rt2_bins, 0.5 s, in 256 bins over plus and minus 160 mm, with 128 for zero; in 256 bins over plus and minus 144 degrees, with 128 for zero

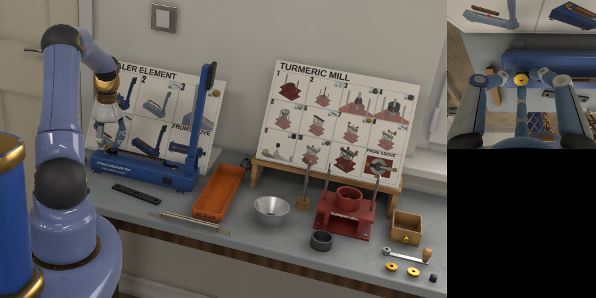R 573 179 78, 1 1 -100, -45 -89 -1, 30, tips 0 -23 146, 20 12 147, -20 12 146. Base. Camera -833 -613 947, 84 25 -47, 33 -94 9

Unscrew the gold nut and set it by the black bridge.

0 128 128 126 128 128 123 212 128 130 128 125 126 128 130 127 128 128 128 128
